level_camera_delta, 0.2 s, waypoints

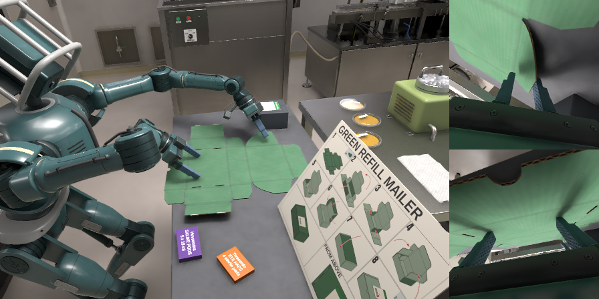R -130 630 874, 71 70 4, -6 0 100, 110. L 116 613 1033, 49 81 -31, -4 38 92, 33. Base. Camera 648, -3 55 84, 100 5 0

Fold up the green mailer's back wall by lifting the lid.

R500519496500500505501 L507498486484504507467 B500500500
